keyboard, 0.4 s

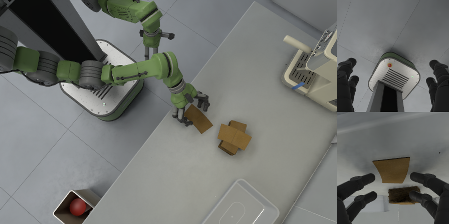R 90 871 159, 45 74 -49, 73 0 68, 58, tips 18 -37 138, 18 37 138, -18 37 138, -18 -37 138. L -79 973 484, 0 100 0, -15 0 -99, 126, tips 18 74 147, 18 -74 147, -18 -74 147, -18 74 147. Camera 1702, -2 98 19, 100 2 0

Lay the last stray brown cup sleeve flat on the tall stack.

R> f16
